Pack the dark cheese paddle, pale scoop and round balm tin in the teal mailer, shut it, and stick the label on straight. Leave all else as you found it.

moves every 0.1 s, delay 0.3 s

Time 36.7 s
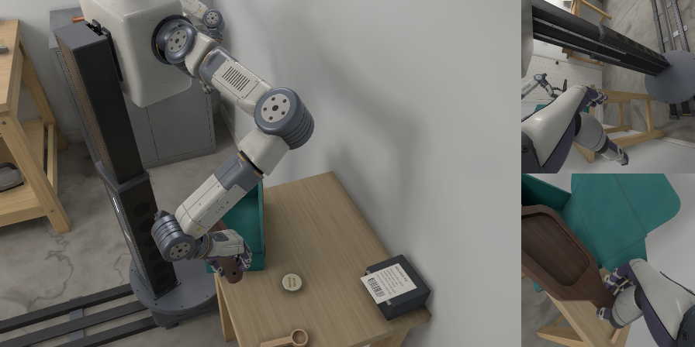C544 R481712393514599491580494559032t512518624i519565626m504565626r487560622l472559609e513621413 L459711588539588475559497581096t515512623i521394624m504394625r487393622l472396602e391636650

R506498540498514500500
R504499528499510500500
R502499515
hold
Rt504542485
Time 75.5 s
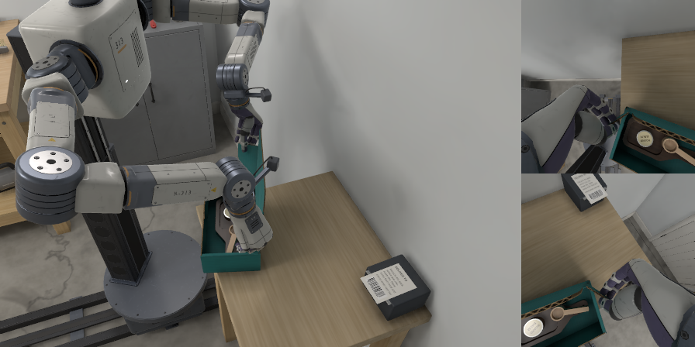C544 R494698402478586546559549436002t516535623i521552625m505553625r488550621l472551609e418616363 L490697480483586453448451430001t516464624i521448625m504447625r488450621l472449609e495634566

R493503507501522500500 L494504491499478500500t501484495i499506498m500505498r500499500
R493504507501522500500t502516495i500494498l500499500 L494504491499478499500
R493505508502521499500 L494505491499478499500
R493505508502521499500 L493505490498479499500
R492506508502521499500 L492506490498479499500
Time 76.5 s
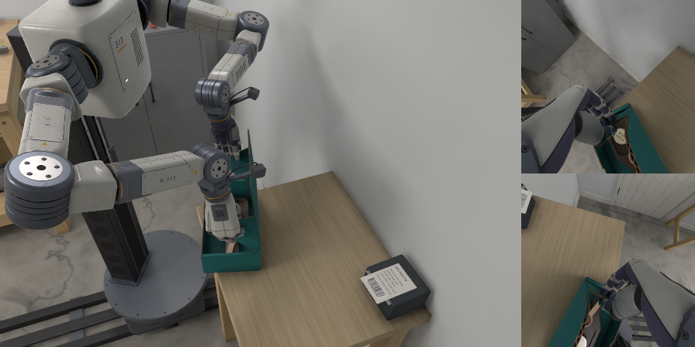C544 R486700409520585549501549413002t515535624i521551625m505553625r488551622l472550609e414618362 L483699472525585453507450413002t514465624i521449625m504447625r488449621l472449609e494642549

R480530496500492491500 L481530501501507491500
R486525496500493493500e478513498 L487525501501507493500t504488496i500504498m500504498
R494516498500495496500r500499500 L495516501t501496499i499501499m500501499
L500508501500502500500t500501500i499499500m499499500r500499500l500499500
Lt500503500i500497500m500497500r500496500l500496500
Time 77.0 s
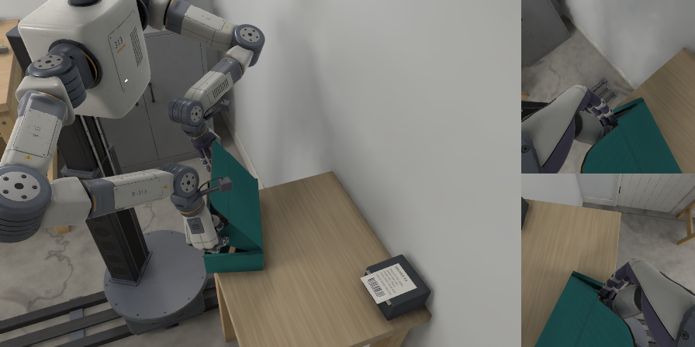C544 R476710409534580549508550414002t515535623i522551625m505553625r488549621l472550609e403623360 L473710471538580454500450413001t513464624i521448625m505447625r488449621l472449609e491649540

Lt500504500i500495500m500495500r500494500l499495500
Lt502508500i500488500m500489500r500491500l500485500
Lt502506500i500489501m500488500r500490501l500488500
Rt505515495i499493497 Lt502501500i500494501m500490500l501493500
Lm500496500l501497500
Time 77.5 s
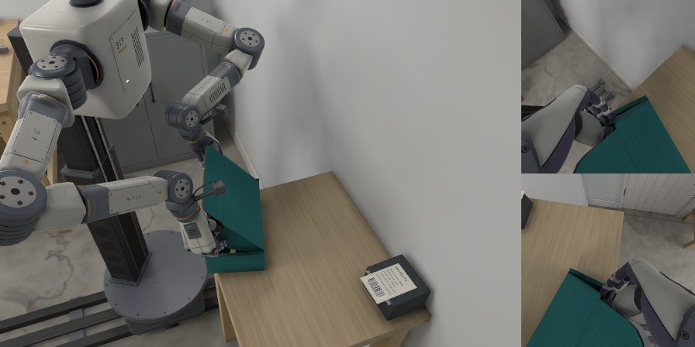C544 R475713409535579550511549414001t515536623i522552625m505553625r488549621l472550609e399625359 L472713472539580453497450413011t513469624i521444624m504442625r488444621l471445609e490651539

Lm500502500
Lr500499500
Lm500503500
hold
hold
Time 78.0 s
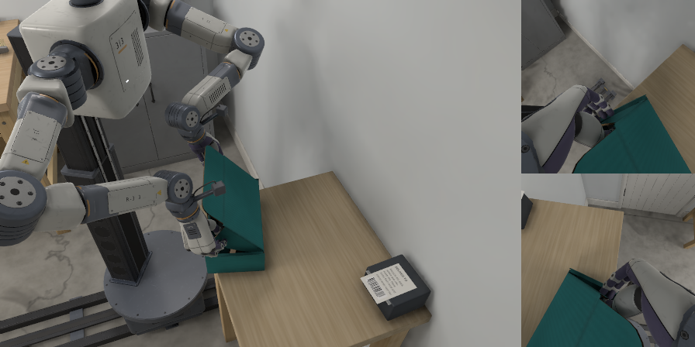C544 R475713408535579550511549414002t515536623i522552625m505553625r488549621l472550609e399625359 L472713471538580453497450413022t515472624i521435625m504433625r488435621l472433609e490651539

hold
hold
L502501499
hold
hold
Rt506515495m500495498
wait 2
L490501500
L478501502t500507500i500493500m500493500r500493500l500493500
L468501507501502503500t500519501i500481500m500483501r500481500l499481500
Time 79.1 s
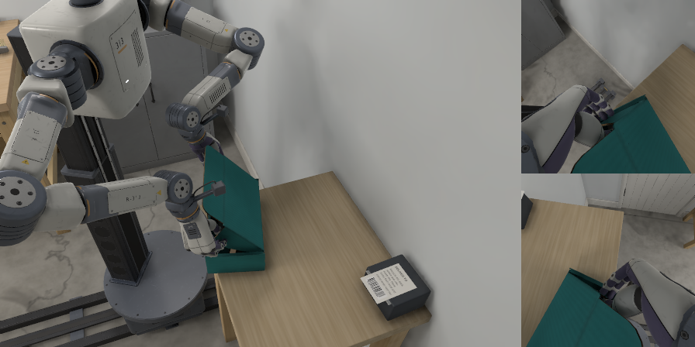C544 R475713408535579550511549414001t516536623i522552625m505552625r488549621l472550609e399625359 L472713471538580453497450413021t515471624i521435625m504435625r488435621l473433609e490651539

L468499514502504507500t500525501i500475500m500477501r500475500l500478499
L481495525503508515500t500519500m500482500
L497491533503513522500m500490499l501494499
L511490533501516524500l501498499
L518491526498517522500l500498499
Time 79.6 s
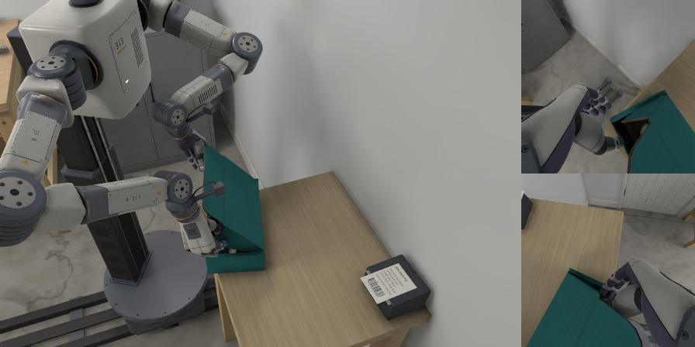C544 R475713408535579550512549414001t517536623i522552625m505552625r488549621l472550609e399625359 L461713474534582453497451413055t515488625i521417626m504419626r488417622l472415610e488654538

L523492519496518519500l500498499
L524494512494518516500
L527495507493518514500
L528496503492518512500
L530497499491519510500
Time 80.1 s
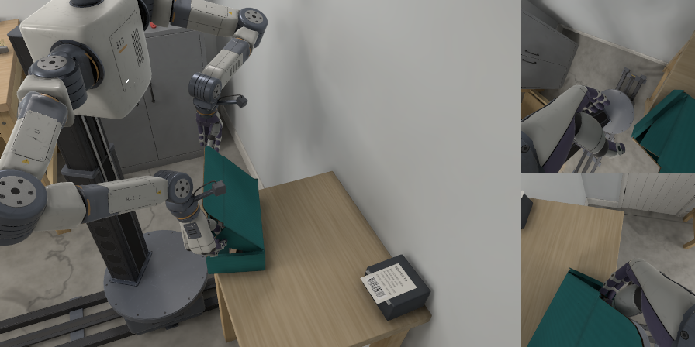C544 R475713409535579550511549414001t517536623i522552625m505552625r488549621l472550609e399625359 L463709489488586450492449414074t515498624i521409626m504409625r488408622l473411609e492647565

Rt503515495 L532497495490520509500
L533498489489520507500
L535499484488520506500
L535501479488521504500
L535502475488522502500
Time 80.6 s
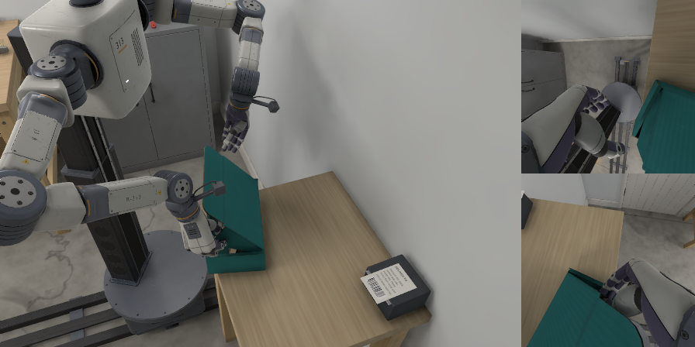C544 R475713409535579550511549414001t517536623i522552625m505552625r488549621l472550609e399625359 L478706489451570448476432431074t515498624i521409626m504409625r488408622l473410609e491644577

L535504469488523500500
L535505464487523499500
L533508459488523497500
L530510454488523496500
L522513453490521495500
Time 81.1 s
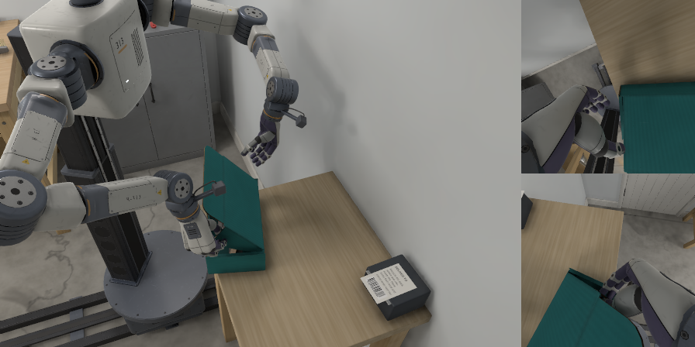C544 R475713409535579550511549414001t517536623i522552625m505552625r488549621l472550609e399625359 L496706477429556458459418460074t515498624i521409626m504409625r488408622l473410609e492646567

L513516455492518494500
L501517467495512495500
L493515479497506497500
L493509491
Rt502515495
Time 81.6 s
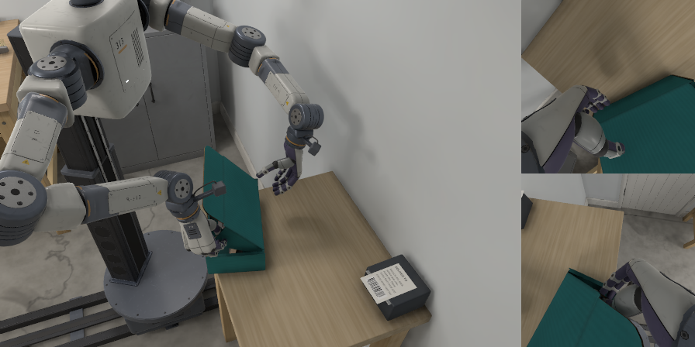C544 R475713408534579550511549414001t517536623i522552625m505552625r488549621l472550609e399625359 L507712455420555476445417493074t515498624i521409626m504409625r488408622l473410609e491648538

L500501500500500499500
hold
hold
L495504498
L490508497500499500500
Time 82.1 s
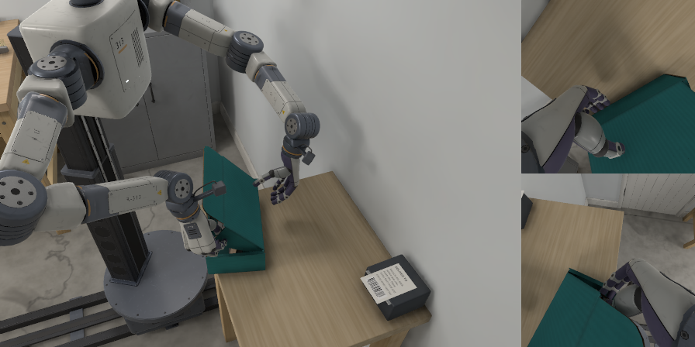C544 R475713409534579550511549414001t517536623i522552625m505552625r488549621l472550609e399625359 L505715452421557478443418497074t515498624i521409626m504409625r488408622l473410609e489650533

L486510496
L487510496500499500500
L487510496500499500500
Rt501511496i499495498m500496498 L488509497
Rt500504499i500498499m500499499 L493505498
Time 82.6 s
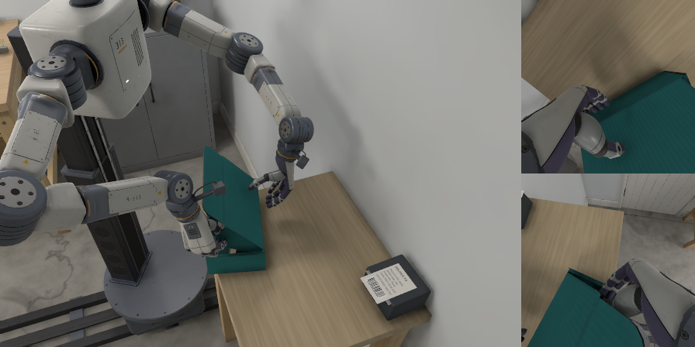C544 R475713408534579550511549414001t517536623i522552625m505552625r488549621l472550609e399625359 L500718451421557477442418496074t515498624i521409626m504409625r488408622l473410609e488652534

Rt500499500i500501500m500501500r500501500l500501500 L497503499
Rt501497500i500503500m500503500r500504500l500504500 Lt500497500
Rt501495500i500505500m500505500r500506500l500505500
Rt500491500i500512500m500511500r500513501l500513500
Rt499495501i500513500m500513500r500512501 Lt501495501
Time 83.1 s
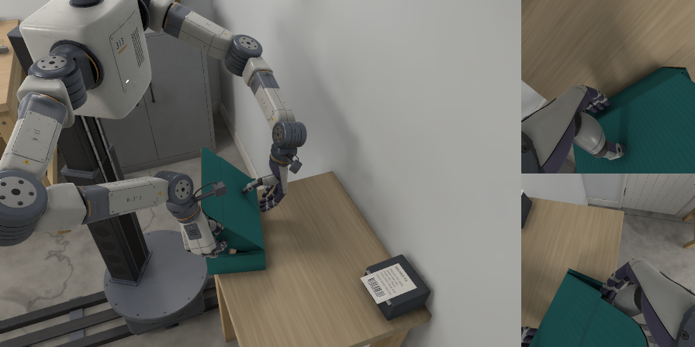C544 R475713408534579550511550414004t516535624i522553625m504553625r488549621l472550609e399625359 L497721450421557477443418496076t515500624i521409626m504409625r488408622l473410609e488654535

Rt499499501i499508500m500511500
Ri499501500r500504500l500506500
Rt499501500 Lt501494501
Rm499500500
Rm499497500 Lt502494500
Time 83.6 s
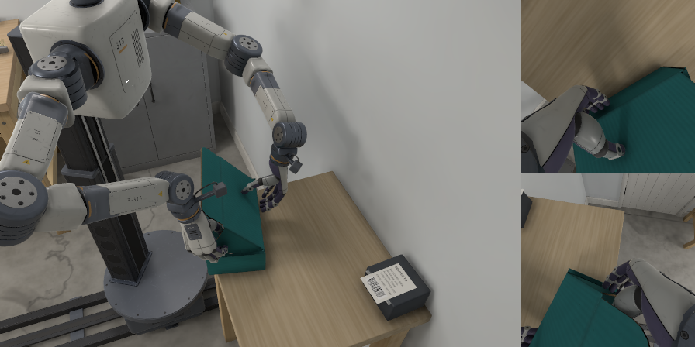C544 R475713408534579551512550414025t516528624i521567625m504569625r488564622l472564609e399625359 L497721450421556477443418496076t514500624i521409626m504409625r488408622l473410609e488654535

Rm500495500
hold
Rm500495500
Rm500496500
Rm500496500
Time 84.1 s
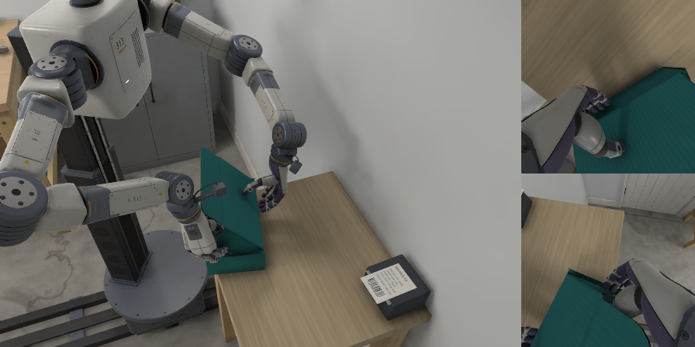C544 R475713408534579551512550414023t515529624i521565625m504568625r488565622l472567609e399625359 L497721450421556477443418496073t515497624i521409626m504409625r488408622l473410609e487654535

Lt500497500
hold
Lt500497501
R494501499m501498499
R482501497
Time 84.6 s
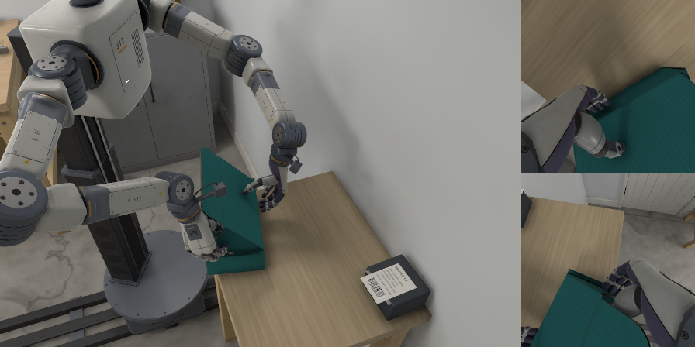C544 R475713408534579551512550414021t515529624i521565625m504565626r488565622l472567609e399625359 L497721450421556477443418496073t515497624i521409626m504409625r488408622l473410609e487654535

R472502496 Lt500497500
R470502495m500499499
R478504494500496502500m499501500
R492506492500490505500m499502500 Lt500498500
R502508492500484507500t500505500i500497500m500496500r500495500l501494500
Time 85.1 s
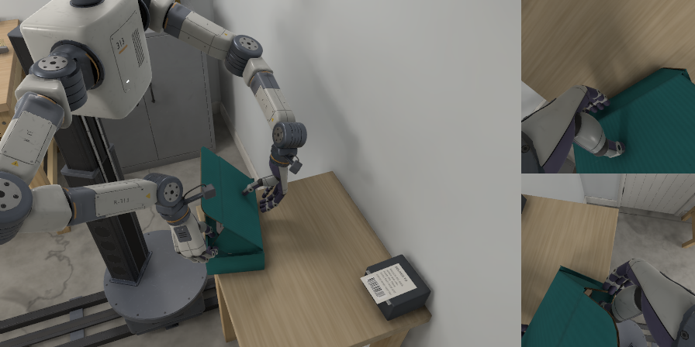C544 R468714407534579551512550414020t515529624i521565625m505563625r488565622l472567609e393625359 L497721450421556477443418496073t515497625i521409626m504409625r488408622l473410609e487654535

R505507493500479507500m500496500
R502505497501476507500i500497500m500496500r500495500l500494500 Lt500499500
R496503501502474506500t500504500i500497500m500496500r500495500l500494500
R491500506503473505500t500504500i500497500m500496500r500495500l500494500
R485497510504472504500t500504500i500496500m500496500r500495500l500494500 Lt499499500
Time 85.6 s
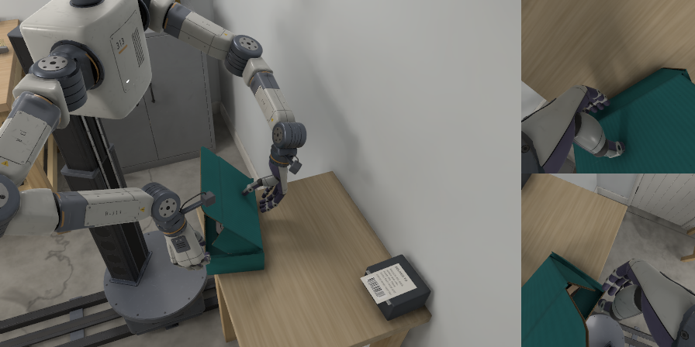C544 R464717404516581556525551418014t515532624i521563625m504560625r488562622l473563609e388625359 L497721450421556477443418496073t515497624i521409626m504409625r488408622l473410609e487654535

R480493514505471503500t500504500i500496500m500496500r500495500l500495500
R475489518506470501500t500504500i500496500m500496500r500495500 Lt499500500
R471485521508469499500t500504500i500496500m500496500
R468482523510470498500t500504500i500496500
R468479523511471496500i500496500
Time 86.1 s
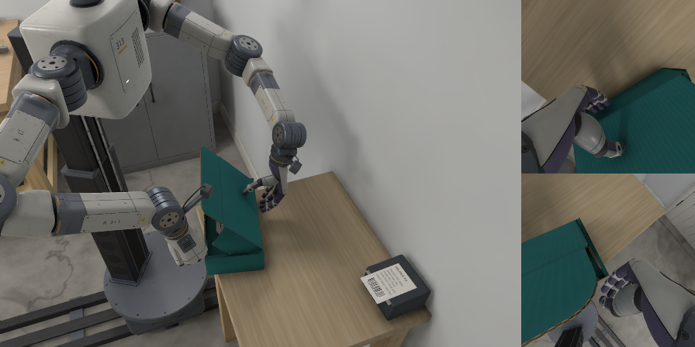C544 R457716408480578560555559441003t515538624i521558625m504555625r488554622l472554610e387624359 L497721450421557477443418496073t515497624i521409626m504409625r488408622l473410609e487654535

R469476523513472495500i500499500
R472473521515473494500t500508497i500497498m500498499e475500506 Lt499500500
R476471519516474493500t501514494i500494497m500496498e478502506
R482469517517474492500t501513495e486503504 Lt499500500
R488469513517475493500t500502500i500498500m500499500
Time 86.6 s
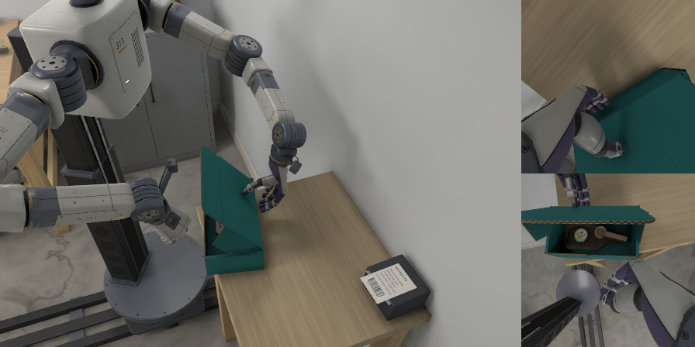C544 R438704421451568554579561494000t515542625i521554625m504551625r488551622l472552610e376623360 L496721450421557477443418496073t515497624i521409626m504409625r488408622l473410609e487654535

R496470509518475493500t500502500
R504470506518475493500
R511471503517474494500
R516473501516473494500
R519476501515473495500
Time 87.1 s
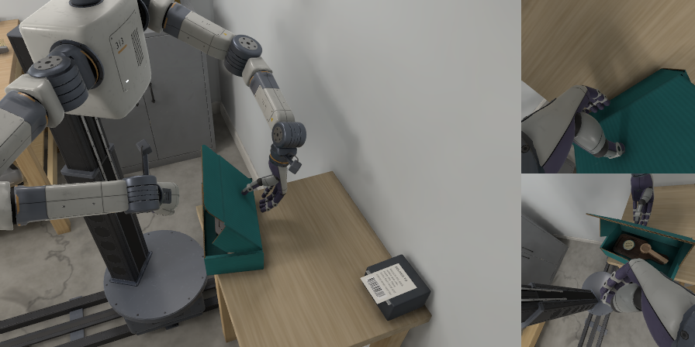C544 R431688427436560548577544547000t515544624i521554626m504550625r488551622l472552610e371624362 L496721450421557477443418496074t515498624i521409626m504409625r488408622l473409609e487654535

R519479502514472495500
R516485505513472495500
R511490508513472496500
R507496510513474496500e546497508 Lt500498500
R505501509513477496500e542500509
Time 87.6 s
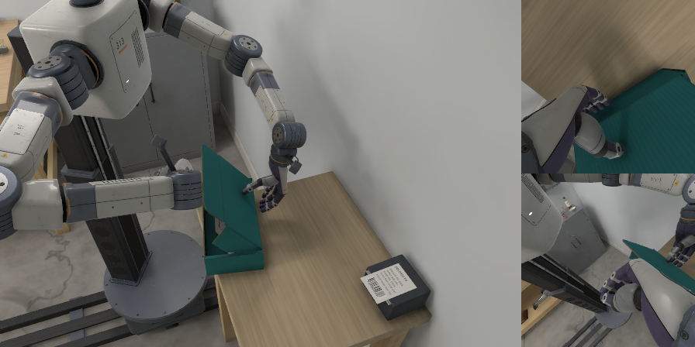C544 R439675428423557529546519587000t515544624i521554626m504550625r488551622l472552610e393621359 L496721450421557477443418496075t515499624i521409626m504409625r488408622l473409609e487654535

R504504507512482497500e532502508
R503506504509488498500
R502504502506492499500 Lt500497501
hold
hold
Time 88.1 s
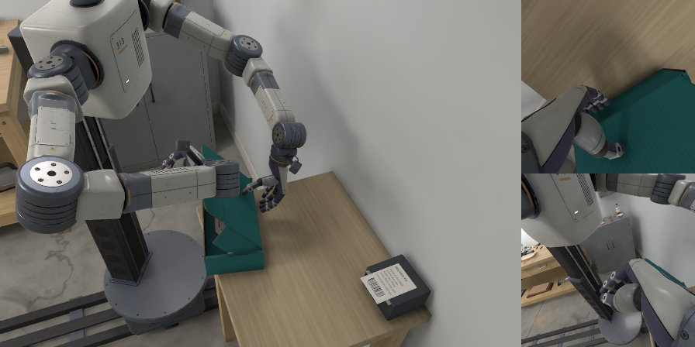C544 R442674431419558510510498599000t515544624i521554626m504550625r488551622l472552610e416621363 L497721450421557477443418496075t515499624i521409626m504409625r488408622l473409609e487654535

hold
Lt501497500
R501501500
R507504500
R513508500500499500500
R510511499500498498500
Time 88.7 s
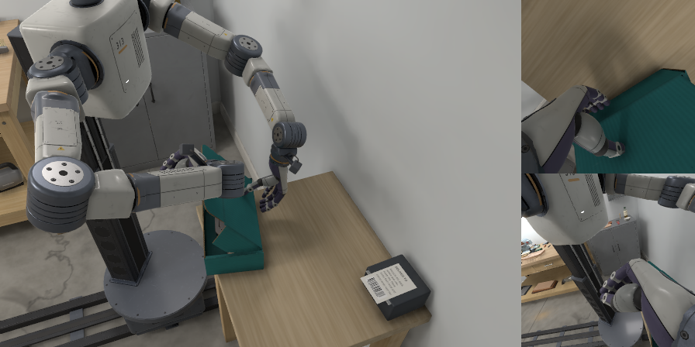C544 R443675431419558507503492600000t515544624i521554626m504550625r488551622l472552610e420622364 L497721450421556477443418496074t515498625i521409626m504409625r488408622l473409609e487654535

R503513499501499496500
R496516499501500494500
R492519498500500492500
R492520498500500492500
R494520499500500492500 Lt500501500
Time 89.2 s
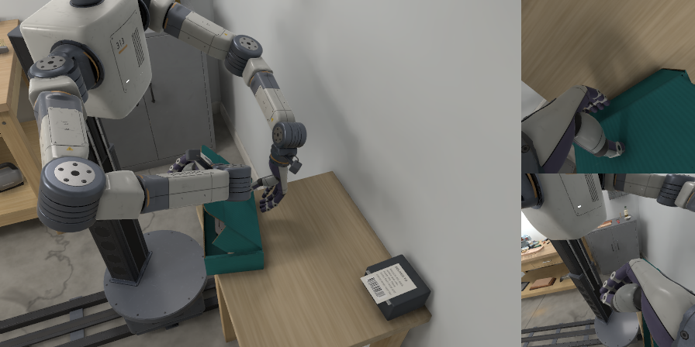C544 R446679431421560506501491600000t515544624i521554626m504550625r488551622l476552609e423623365 L497721450421556477443418496073t515497625i521409626m504409625r488408622l473409609e487654535

R496520500500500492500
R496520500501500491500l496501500e493502498 Lt500502499
R497520499501501491500e493500498
R498520499500501491500e492502498 Lt500502500
R501521500500500491500
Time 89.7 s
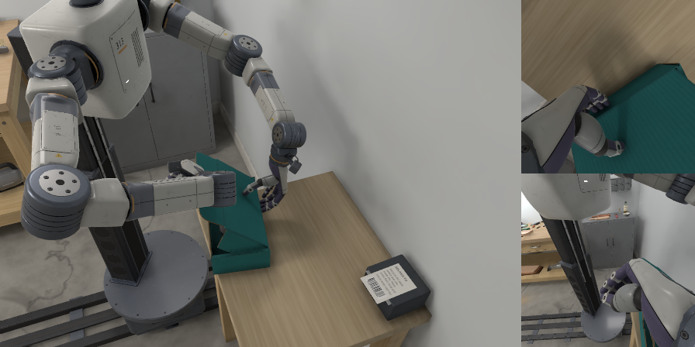C544 R442689431432573507499490599000t515544624i521554626m504550625r488551622l477551609e417625363 L497721450421557477442418496073t515496625i521409626m504408625r488408622l473409609e488654535

R503521501500500492500 Lm500504501
R506521501500500492500 Li500502500
R507521501500500492500 Lm501506501
R509520501500500492500 Li500504500r500501500
R510519501500501492500 Lm500508502
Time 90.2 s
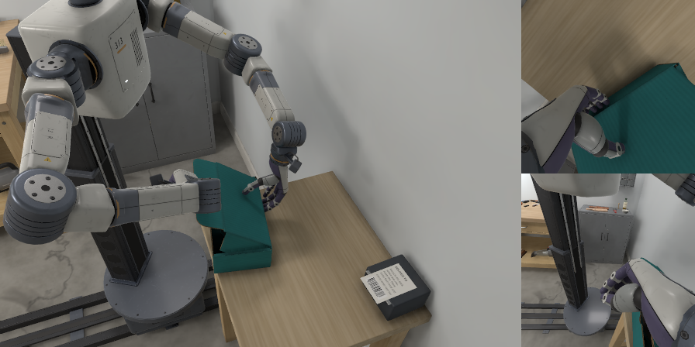C544 R440699430447584509498488599000t515544624i521554626m504550625r488551622l480550608e411626361 L497721450422558477441419495077t515498624i521406625m504405625r488407621l473409609e488654535

R512517501500501493500 Li500507501m500510501r500503501
R513516501500501493500 Li500508501m500511501r499504501
R513514501499500493500 Li500509502m500512501r499505501
R514511501500500492500 Lt500493501i500506501m500503500r500501500l499501500
R515508502500500491500 Lt500488501i500504500m500500499r500501500
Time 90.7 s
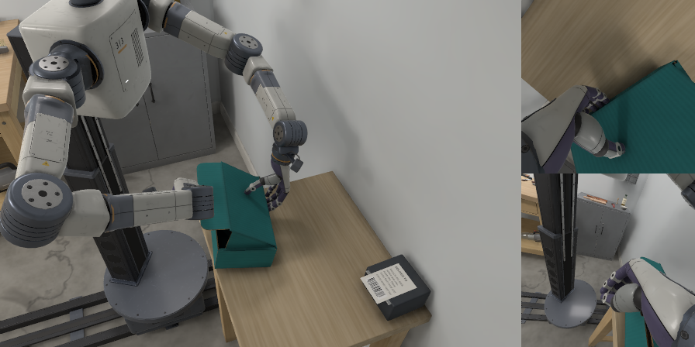C544 R443708431463592511495486599000t515544624i521554626m504550625r488552622l482550608e408628361 L499721450423559477440420495079t515499624i521405625m504404625r488406621l473409608e488653535

R515507502500501491500 Lm500498499
R512508501500501491500
R511508500501500491500
R510507500501500491500 Lt500488501i500504501m500501501l500498499
R508506500501501490500e498499500 Lm500501500
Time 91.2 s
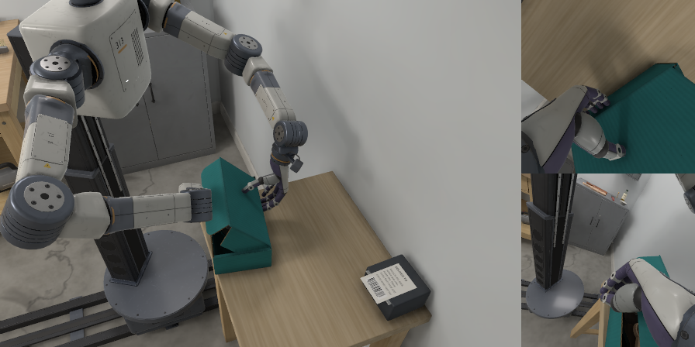C544 R449713432477597512493486599000t515544624i521554626m504550625r488551622l479551608e408630361 L497720450421556477443418496078t515501624i521410625m504406625r487409622l473413610e488654535

R507506500501501490500
R507505500501500491500 L497502499500500500500t501494500i500502500
R505503500500500495500 Lt500496500i500501500
Lt500498500m500499500
L497503499t500499500i500501500
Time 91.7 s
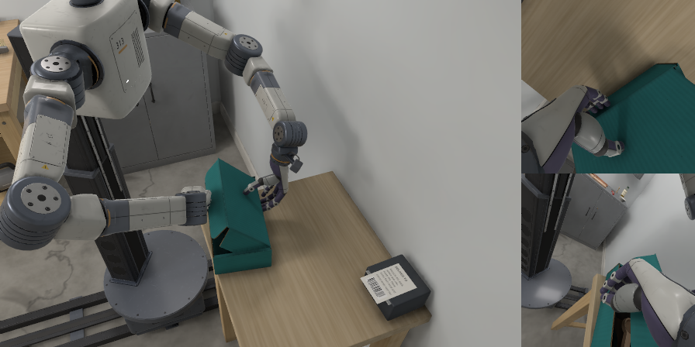C544 R453717432495599514491486599000t515544624i521554626m504550625r488551622l478552608e406630361 L497721450421557476442418496071t515495625i521411626m504407625r487409622l474415610e488654535

hold
Lt500499500i499500500
R503502499500500499500 L497502500500499500500t500499500r500499500
R505505499500498498500 L496502502500497499500
R506508499501497497500 L497502503500496498500
R506509499501497497500 L498502504501496497500t500500501m500499500
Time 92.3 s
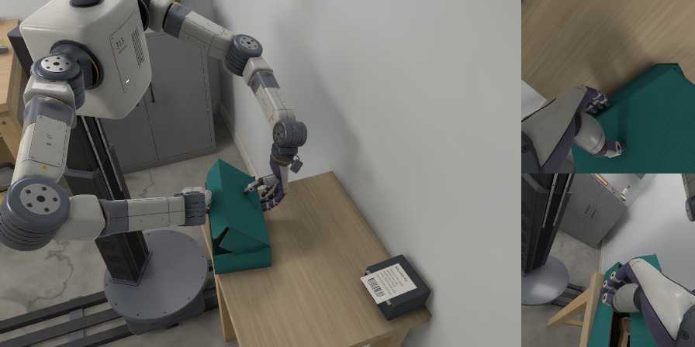C544 R454718432498599514490486599000t515544624i521554626m504550625r488551622l478552608e406631361 L497721450421557476443418496072t515496624i521411625m504406625r487409622l474415610e488654535

R506508499500497497500 L498502504501496497500
R506508498500497497500 L498502504501496496500t499499500i501501500l499497499
R505506499500498497500 L498502503500497496500t499497499i501500500m500501500l499492497
R503504499 L498502502500499495500t498492499i500503500m500503500
R502502499500500498500 L498502501501500494500t498490500i500504500r500501500
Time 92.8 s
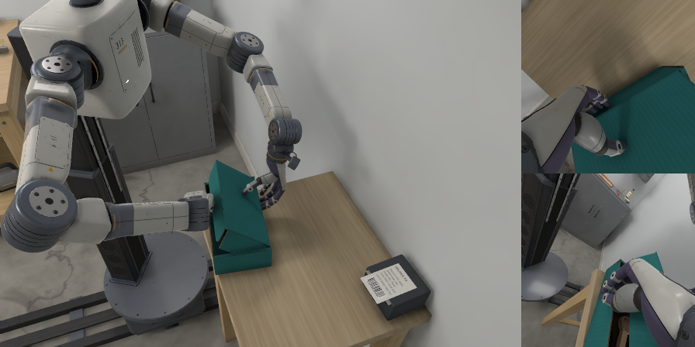C544 R456722431502599514484486598000t515544624i521554626m504550625r488551622l477552609e408632361 L496721451425560471440421491073t517496625i520411625m504406625r487408622l474415610e489654539

R501502499501500497500 L497502500502500494500t497501500i500497500r501500500
R501501500501500497500 L497503500501500494500t496502500
R501501500500501497500 L497503499501501494500t496503500i500496500r500499500
R502501500500501497500 L497503499501501494500t495502500
L495503500501500494500
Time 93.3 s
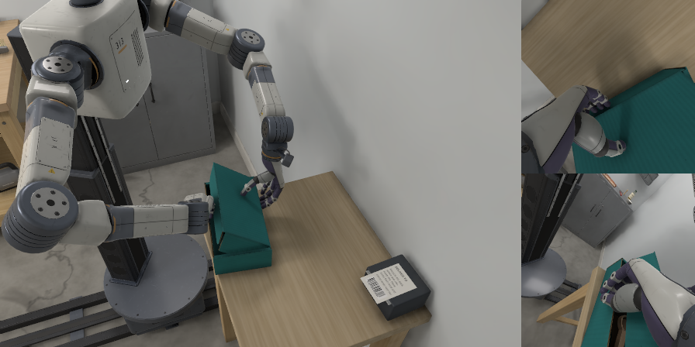C544 R457724431507599515482486597000t515544624i521554626m504550625r488551622l476553609e408633361 L496722452431566470434426488071t518496624i521411626m504408625r488409622l474411609e490653542

R501500500501500498500 L495503500501500494500t495501500
R501500500500500498500 L496503499501500494500
R501500500500500498500 L496503499501501494500
R500500499500501498500 L495503499501501494500t496499500
R499500499501501498500 L495503500501501494500
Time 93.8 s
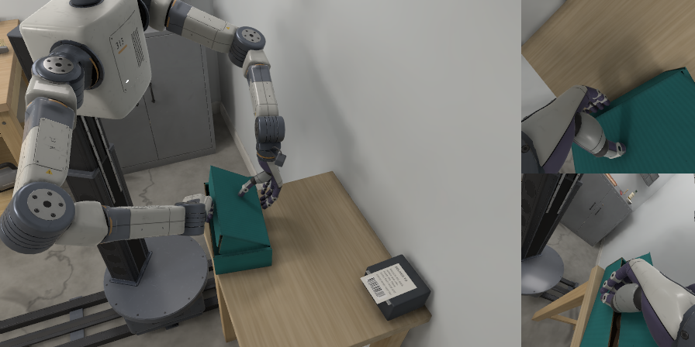C544 R457725431511598516481486597000t515544624i521554626m504550625r488550622l477552609e407634361 L496722452437573471427432488076t515499624i521409626m504409625r487408622l473410609e490651542

R499500500501500498500 L495504500501500493500
R499500500500500498500 L495504500501500493500t496499500
R498499500500500497500 L495504499501500494500
R497499499 L495504499502501494500t496499499
R496499499500501498500 L495504500502501494500
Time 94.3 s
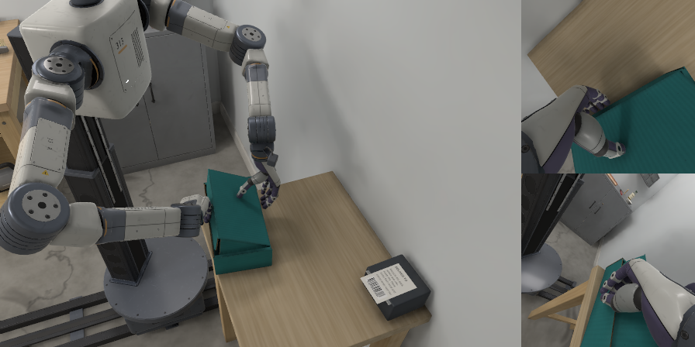C544 R456725431514598517481486597000t515544624i521554626m504550625r488551622l477552609e405634361 L495723452445578472421440487075t515499625i521409626m504409625r487408622l473410609e491650542

R495498499 L495505500501500493500t497497500
R494496499501500499500 L496504500501500493500
R493495499 L497503499501500494500t498496500
R492494499 L497503500501500494500
R492494499 L497504500501501493500t499496500
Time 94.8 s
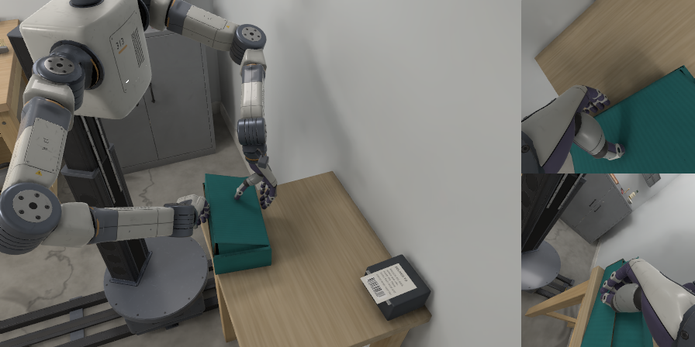C544 R454724431518597517481487597000t515544624i521554626m504550625r488551622l473553609e401633360 L494724451452584474416447486076t514499624i521409626m504409625r487408622l473410609e491649541

R493494498 L498503500501501493500
R493494498 L498503500501500494500t499497501
R493494499 L498503500501500494500t499497501
R493495499 L498504500501500494500
R494495499 L498503499501500494500t499497500
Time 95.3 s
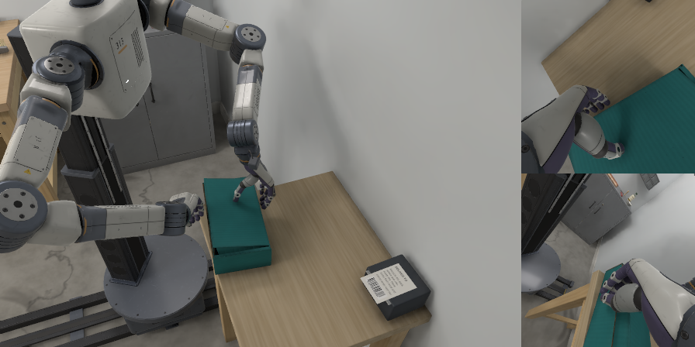C544 R450721430518597517481486597000t515544624i521554626m504550625r488551622l473553609e397631360 L493725451460588475411456486074t514498624i521409626m504409625r487408622l473410609e491648540

R495495499 L498504499501500494500t500498500
R495494499 L498503500501500494500
R494494499 L498503500501500494500
R494495499 L498503499501500494500
R494495499 L498504499501500494500
